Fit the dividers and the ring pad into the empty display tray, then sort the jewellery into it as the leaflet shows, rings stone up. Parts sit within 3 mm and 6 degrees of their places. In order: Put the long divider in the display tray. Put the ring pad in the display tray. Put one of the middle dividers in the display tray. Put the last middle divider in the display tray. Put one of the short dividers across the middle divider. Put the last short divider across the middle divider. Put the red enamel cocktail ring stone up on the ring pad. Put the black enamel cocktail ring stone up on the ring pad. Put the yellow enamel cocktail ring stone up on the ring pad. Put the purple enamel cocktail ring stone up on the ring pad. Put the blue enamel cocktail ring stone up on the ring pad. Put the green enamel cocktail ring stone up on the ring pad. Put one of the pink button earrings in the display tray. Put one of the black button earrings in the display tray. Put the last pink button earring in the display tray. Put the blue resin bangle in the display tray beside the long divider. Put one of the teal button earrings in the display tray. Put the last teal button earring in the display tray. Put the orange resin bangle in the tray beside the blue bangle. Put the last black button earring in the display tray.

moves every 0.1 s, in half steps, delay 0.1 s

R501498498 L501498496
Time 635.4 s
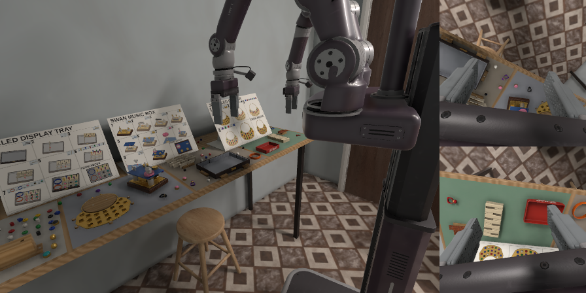C521 R593571549500600500445500417094e602452516 L502546436499600500445500417094e537435408

B503502498
L501498498 B510507492
B520514485
B529521478
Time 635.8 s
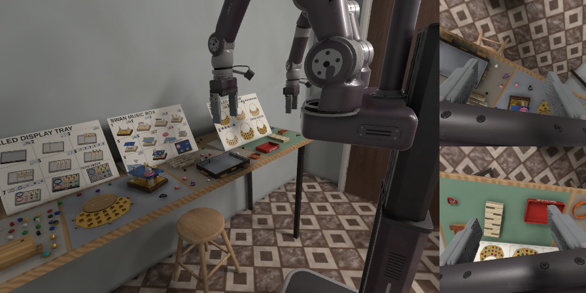C521 R593571549500600499443499418094e599452516 L498545438499600500443499418094e531435409

B538526472
B545530467
B550534462
L499500502 B553536460
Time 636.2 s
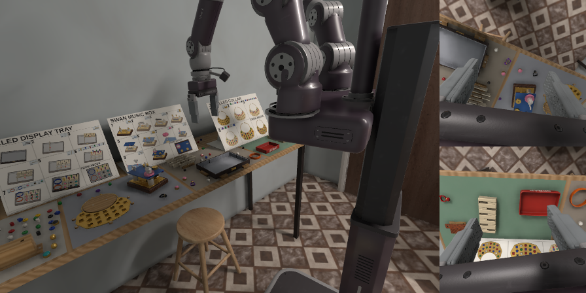C521 R581571550500600500435500424094e587452516 L477546448499600500435500424094e508435417

B555536459
B553535461
B551534462
B546531466
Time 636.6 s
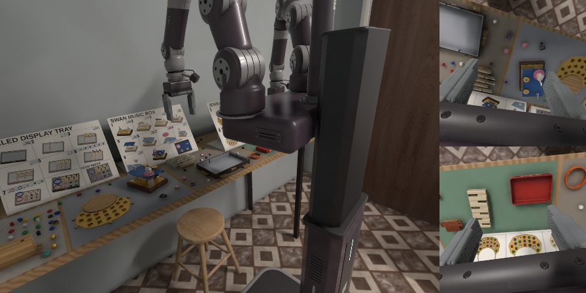C521 R570571552500600499426500432094e571453518 L454546464499600500426500432094e482435429

B538526471
R506498496 B530520477
B520514485
B510507492
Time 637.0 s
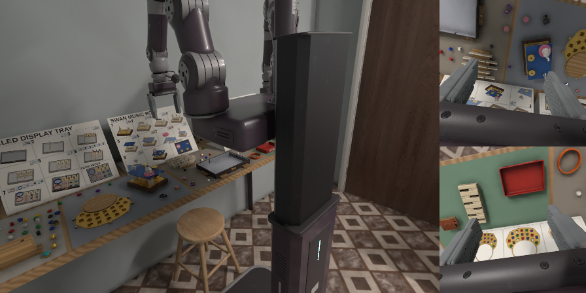C521 R563571554500600499422500438094e563452520 L441546474500600500422500438094e467435437

hold
hold
hold
hold
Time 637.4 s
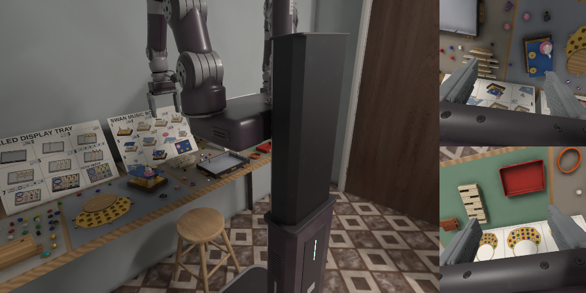C521 R564571554500600499421500438094e562452520 L442546475499600500421499438094e466435438

hold
hold
hold
hold
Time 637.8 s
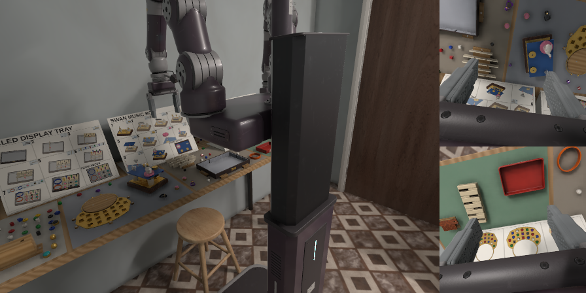C521 R563571555500600499421500438094e562452520 L441546475499600500421500438094e466435438

R501500496 L501500496
R501508498e499510502 L501508498e499510502
R498520499e500524500 L499522497e500524500
R499534497e500538500 L499536497e500538500
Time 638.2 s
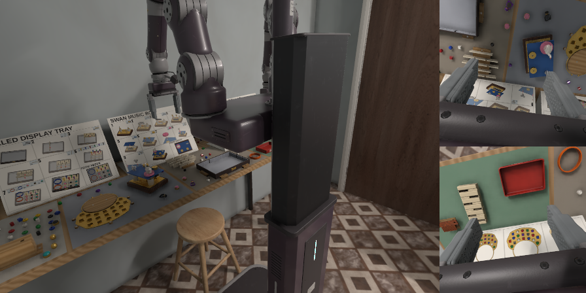C521 R563573555500600499421500438094e562455521 L441548475499600500421500438094e466438438

R499546497e499546502 L499548497e497546503
R501552496e500552506 L501552496e496548507
R501548496e501548504 L501546496e497544503
R501538498e500540500 L501540498e500542500
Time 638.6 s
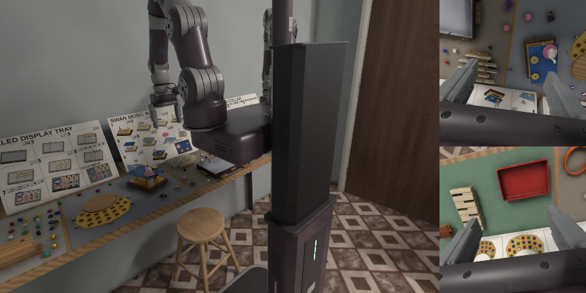C521 R563584554500600499421500438094e562465521 L441559475499600500421500438094e465447439

R501538498e500542500 L499540497e500542500
R499540497e500542500 L499540496e500542500
R499538497e500540500 L501538496e500540500
R501534498e501538498 L501536498e500540500
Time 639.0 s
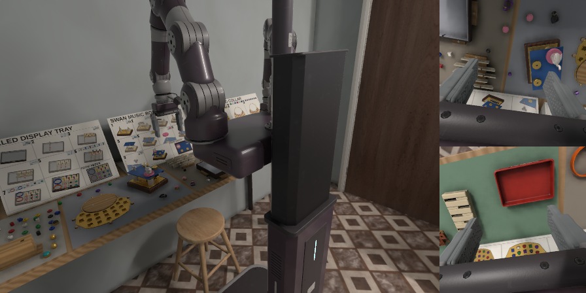C521 R563593554500600499421500438094e562474521 L441568475499600500421500438094e465456439

R501532498e501538498 L501534498e501540498
R501526498e500532494 L499528497e504538493
R499512497e499518496 L499514497
R499502496
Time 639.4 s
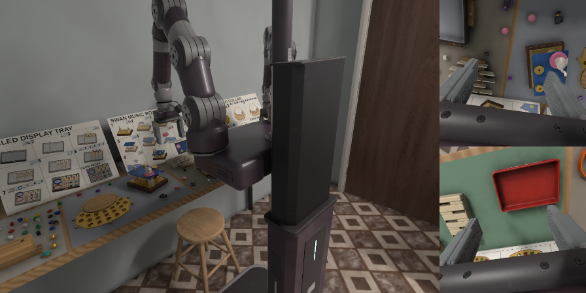C521 R563599555500600499421500438094e562480520 L441574475499600500421500438094e466464438

hold
hold
hold
R514504515500502500476 L499512515500518500460
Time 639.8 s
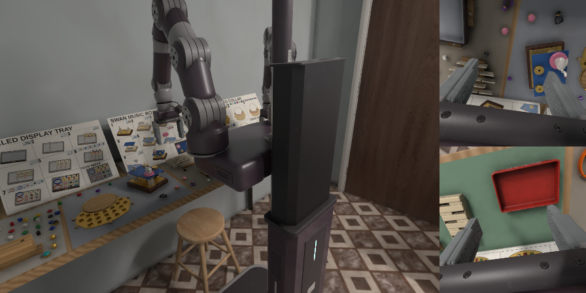C521 R563599554500600499421500438094e562480521 L441574475499600500421500438094e466463438

R531508535 L498526533500538500460
R546514557500504500500 L497540554500558500460
R558520574 L497550568500572500500
R564522580503504499500 L494558576501580498500
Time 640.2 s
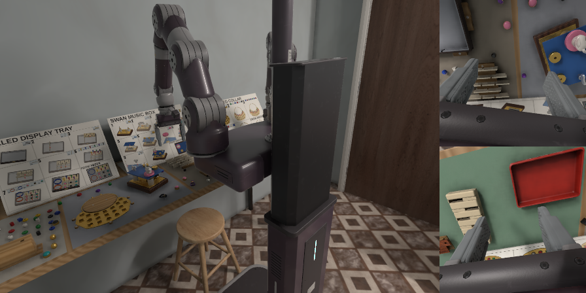C521 R572602566500600499420499440070e568487527 L440582486499600499404499474070e462471449

R563522578503506499500 L493560578503584499460
R551526561 L494558576504584499462
R540530545503504499500 L494558576504584499500
R522530524 L494556576502582501500
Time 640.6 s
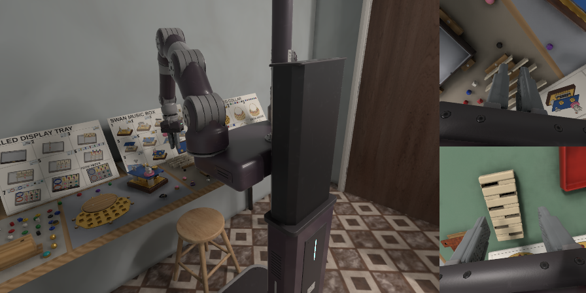C521 R584608580500600499418499443070e574499534 L439595504500600499406501535016e459485463

R508526509 L495558574502580501500
R500514500 L495558559504566499500
L496554543504548499500
L497542522502526501500
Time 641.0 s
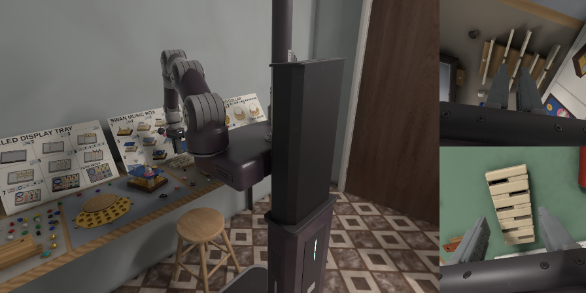C521 R585612582500600500418500443070e575503536 L438608517500600499434501576016e457501473

L498530508502510501500
L500516500
hold
hold
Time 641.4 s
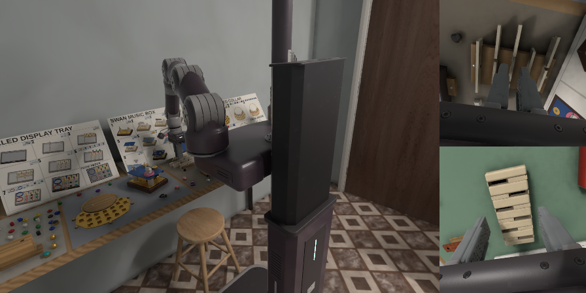C521 R585612582500600500418500443070e575503536 L438612518500600499438501578016e457505475

hold
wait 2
R499496496 L499496496
R499494496
hold
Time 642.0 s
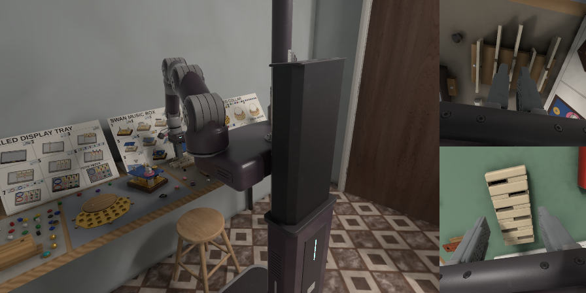C521 R585612581500600500418500443070e575502535 L438612518500600500438500578016e457504474

L499498497
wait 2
L499504497
L501510498
L501518498502500501500
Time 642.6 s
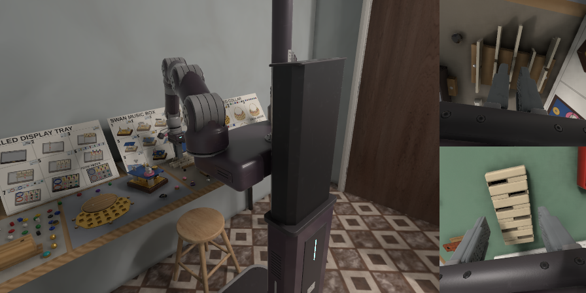C521 R585612581500600500418500443070e575502535 L438613518500600500438500578016e457505475

L501520498
L501518496
L501512496
L501506498
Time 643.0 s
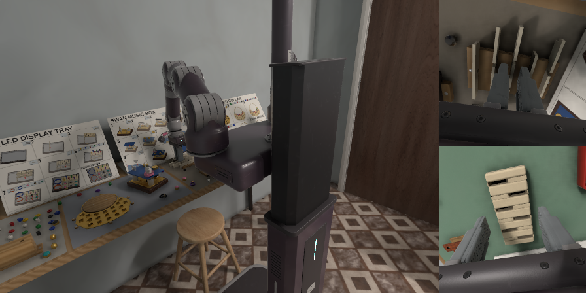C521 R585612581500600500418500443070e575502535 L438617518500600500438500578016e457508476

hold
hold
L499498497502500501484
hold
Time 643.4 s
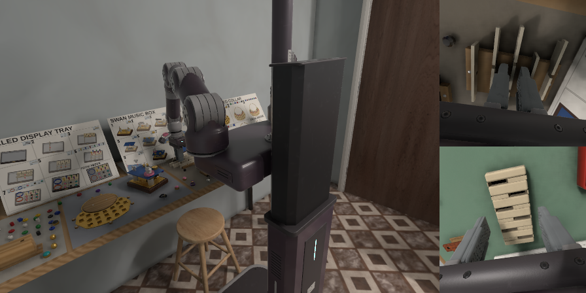C521 R585612581500600500418500443070e575502535 L438617518500600500438499578016e457508476

hold
hold
hold
hold
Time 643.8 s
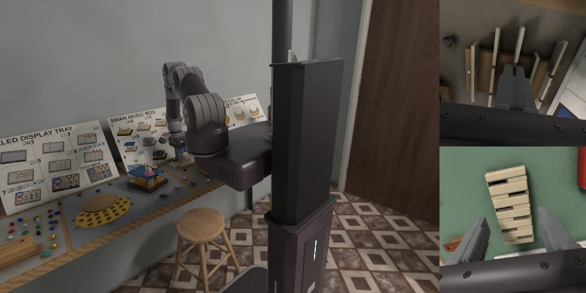C521 R585612581500600500418500443070e575502535 L438617518500600501438499578003e456508476

L499490497
L501480498
L504464495500496500500
L511450491498490499500
L533452482498472499500
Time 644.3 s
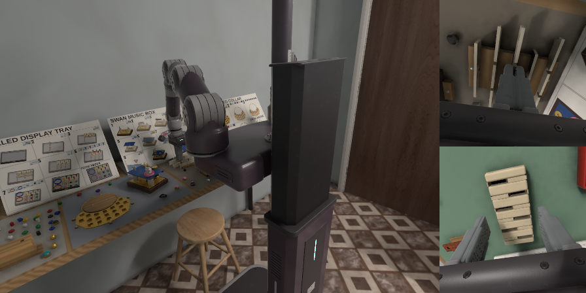C521 R585612581500600500418500443070e575502535 L438612518499600501436499577003e458502474

L556462472498452499500
L573478463496436499500
L585488459497426497500
L588494455497422497500
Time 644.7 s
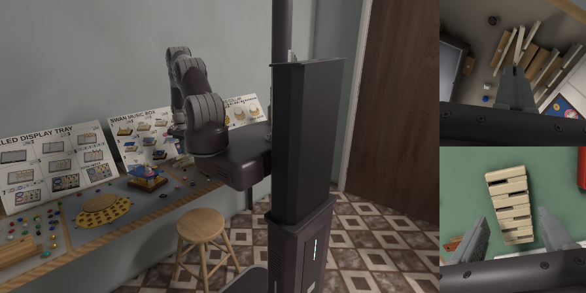C521 R585612581500600500418500443070e575502535 L451605512500600500412500547003e466493471

L591494454496420499500
L591494454494418498500
L590494456494420498500
L588496455496422499500
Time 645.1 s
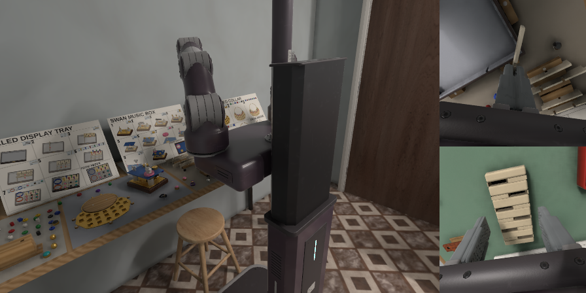C521 R585612581500600500418500443070e575502535 L471604503501600498401501489003e477487469

L586498457496426499500
L568506466496438499500
L548518476496456499500
L526524485498476499500
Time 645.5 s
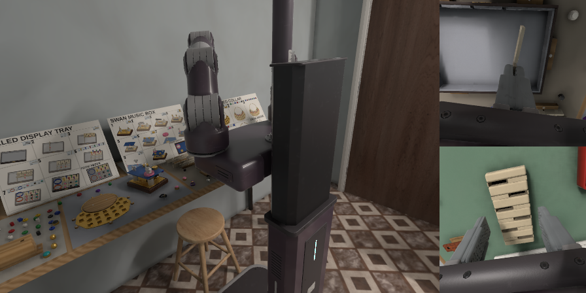C521 R585612581500600500418500443070e575502535 L487605496502600497418500443003e487486468

L509524492
L502514494
hold
hold
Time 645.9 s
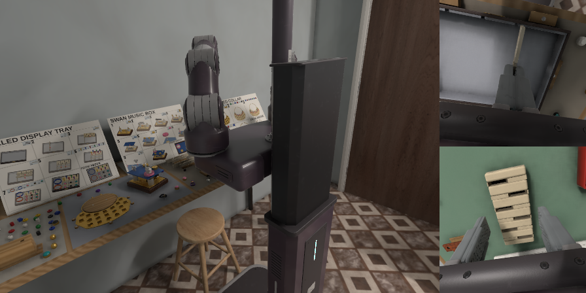C521 R585612581500600500418500443070e575502535 L489609495503600496421500438003e487488470

L504502501502498501500
L507504504
L508506502502500501500
L506508500
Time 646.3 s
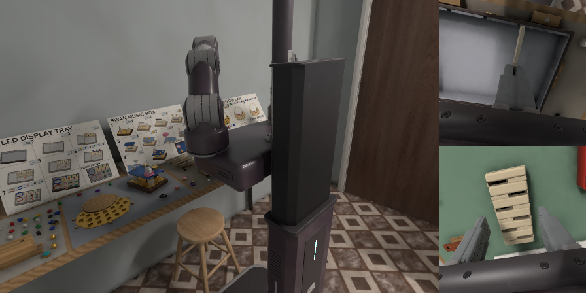C521 R585612581500600500418500443070e575502535 L490610496503600497422500437003e488489470

L503508499
L499506497
L493502496
L490500492
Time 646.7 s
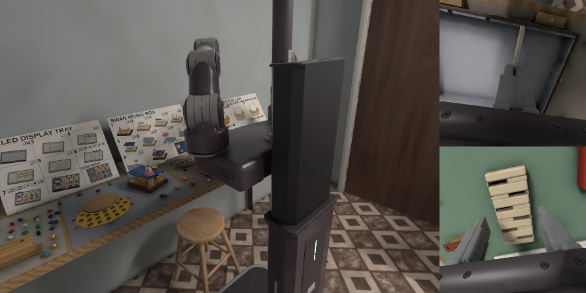C521 R585612581500600500418500443070e575502535 L491612496502600498422500438003e488490471

hold
hold
L502500501500498500500
L503502503
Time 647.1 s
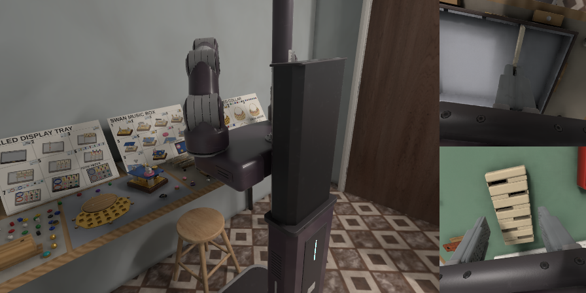C521 R585612581500600500418500443070e575502535 L490612496502600498422500438003e488490471

L503506503503498503500
L502506501507500504500
L499504497506504502500
L496502492504508501500
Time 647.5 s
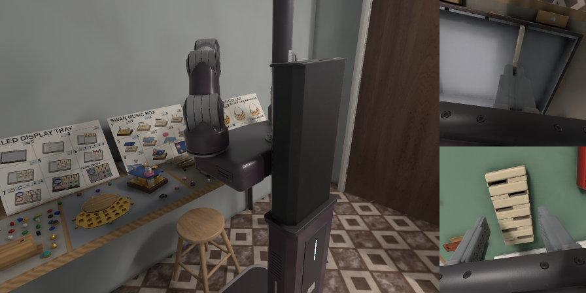C521 R585612581500600500418500443070e575502535 L491613496501600500422500437003e489491471

hold
hold
L501500496500498500500
L503502499500496500500
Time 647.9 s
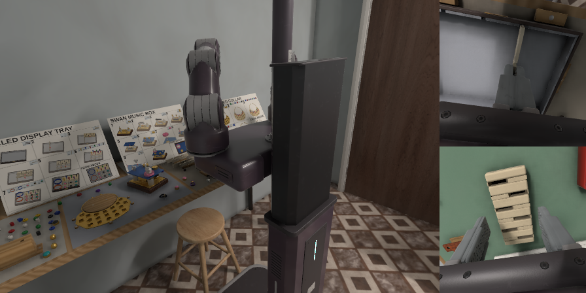C521 R585612581500600500418500443070e575502535 L490613496500600501421501439003e489491471

L503504499501496503500
L501506498
L501512498502500501500
L499514497
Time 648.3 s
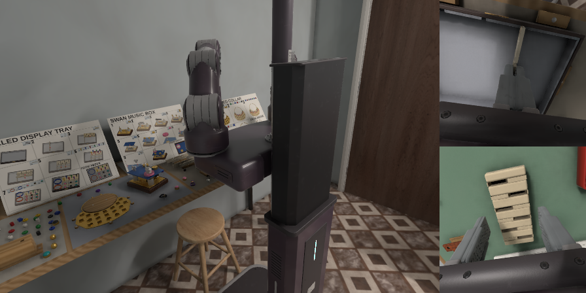C521 R585612581500600500418500443070e575502535 L491615496499600501422500437003e490493472

L499514497
L499510497
L501504498
hold
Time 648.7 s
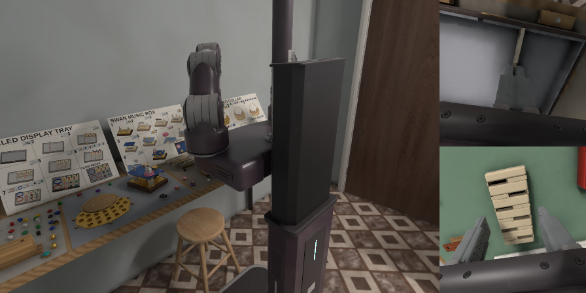C521 R585612581500600500418500443070e575502535 L491618496499600502422501437003e490494473

hold
L499500497500502500510
hold
hold
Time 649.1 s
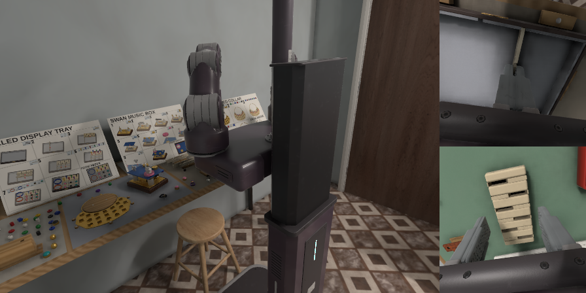C521 R585612581500600500418500443070e575502535 L491618496499600502422501438013e490495473

hold
hold
hold
R499506497
R498516499
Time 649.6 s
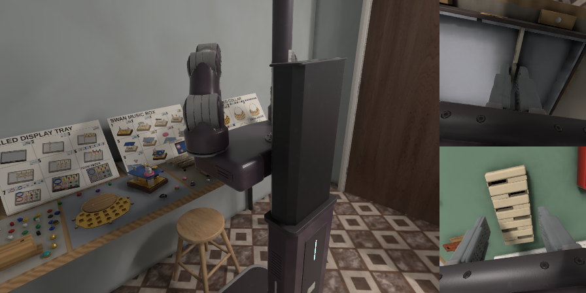C521 R585612581500600500418500443070e575503536 L491618496499600502422501438013e490495473

R498526499
R498530499502500501500
R499528497
R499520497
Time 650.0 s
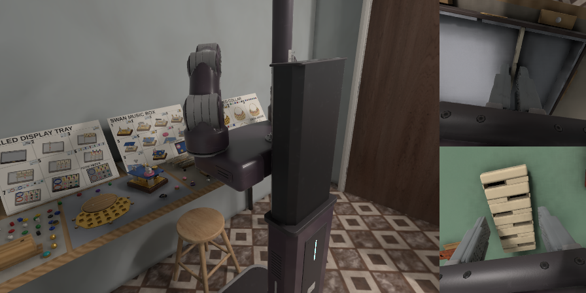C521 R584619582500600500418500443070e575508537 L491618496499600502422501438013e490495473

R499508497
hold
hold
R501498498500500500460
R501498498500500500460
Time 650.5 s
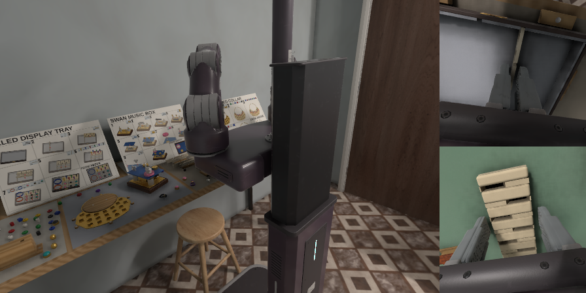C521 R584620582500600500418500443070e575509538 L491618496499600502422501438013e490495473

R501496498500500500460
R499496497500500500490
R499496497500500500490
R499498496500500500490
hold
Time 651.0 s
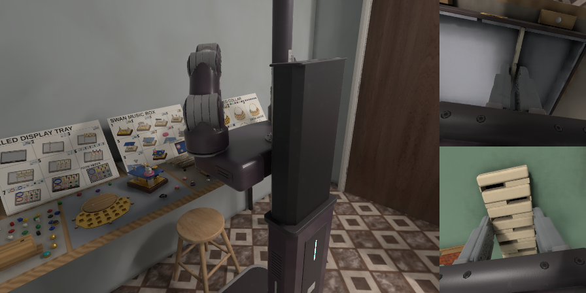C521 R584620582500600500418500443056e575509538 L491618496499600502422501438013e490495473

hold
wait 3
R499474497 L499484497
R494450494502496501500 L496468499500502500500
R478438478500488500500 L487456502500514500500
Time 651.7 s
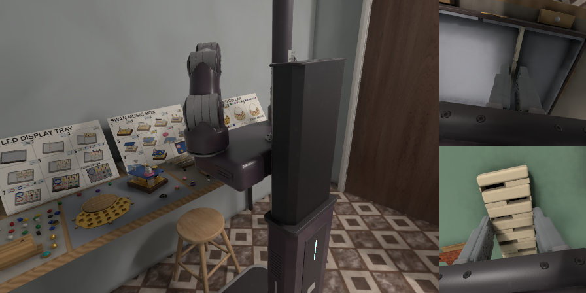C521 R584616582500600501418500442056e574504536 L490615496499600502421501439013e490492471

R459440463498478499500 L470454507498530499500
R439452448500466500500 L445464520498552499500
R422470436497458501500 L425480530500570500503
R414480430497454501500 L415490533500580500500
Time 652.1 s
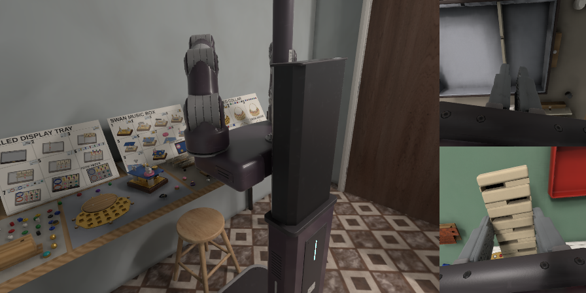C521 R572606572500600501434501425056e567492530 L479607500500600501405501470016e482488469

R410484426497452503500 L411494534500586500500
R411486424499452504500 L411494534499588502500
R411488424499452504500 L412494532499584502500
R411490424497452503500 L411494534502584501500
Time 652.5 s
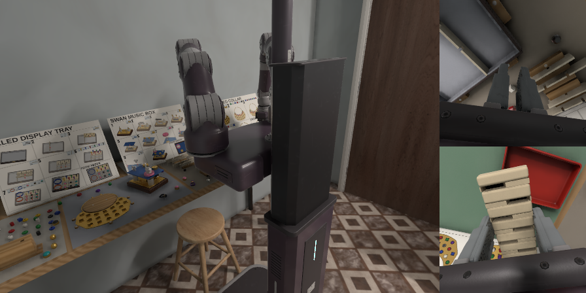C521 R553603556499600500464500407056e556484523 L460606508501600500406501533016e470491470

R410492426497452501500 L413498533502582501500
R410496426499452502500 L431508526501568503500
R409498426499450504500 L448518519501552503500
R411498424499450504500 L472524510501528503500
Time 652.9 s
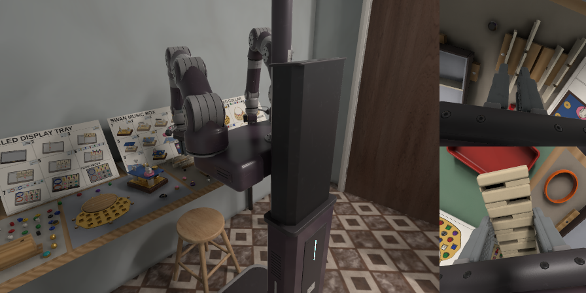C521 R534602541499600499500499400056e543480516 L445608514501600500434500575016e461497472

R411500424499452504500 L489526503501510503500
R411502424499452504500 L498516499
R410504426499452504500 L501504498500500500500
R410508426499452504500
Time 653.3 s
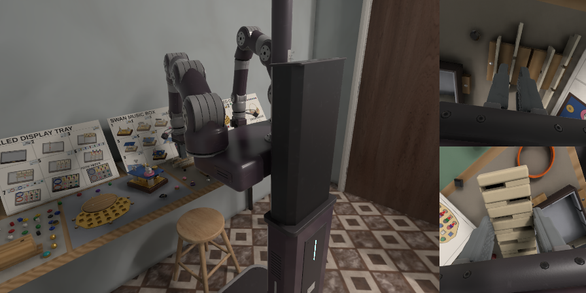C521 R515603526498600499535499406056e530480507 L443611514500600500437500578016e460500473

R416512430498454506500
R429520441499460504500
R445528455499470504500
R468530475499484504500
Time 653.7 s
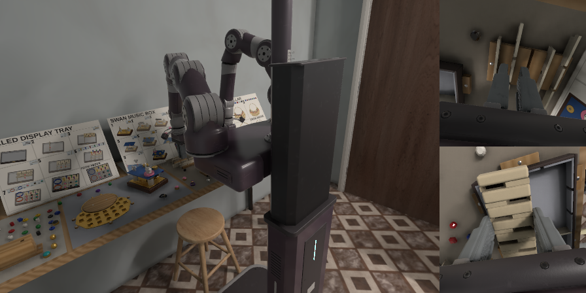C521 R500608514497600497560500420056e518484501 L443611514500600500437500578016e460500473

R486526491
R497514497
R501504498
hold
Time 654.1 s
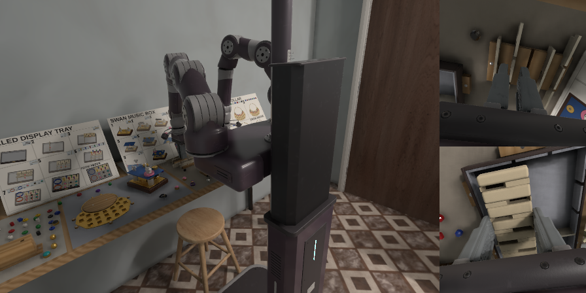C521 R498611513496600497562500421056e517487501 L443611514500600500437500578016e460500473

hold
R501506498500498500500
R501512498499498502500
R501512498
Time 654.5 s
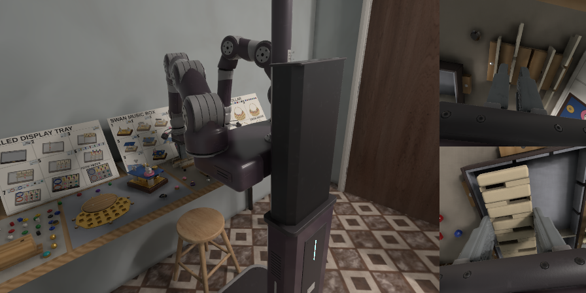C521 R498613513495600496562500422056e516489501 L443611514500600500437500578016e460500473

R503508499
R506504500
R508500502
R506502502504500495500
